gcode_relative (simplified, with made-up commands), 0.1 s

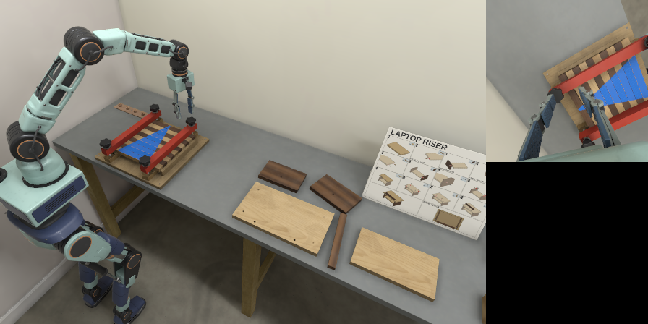R 582 -196 187, -2 0 -100, -97 25 2, 57. Base. Camera -328 -990 991, 64 35 -68, 49 -87 2

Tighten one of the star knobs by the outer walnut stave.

G91 G1 X8.3 Y-0.4 Z-8.1 A0.1 B0.2 C0.7 S57.2
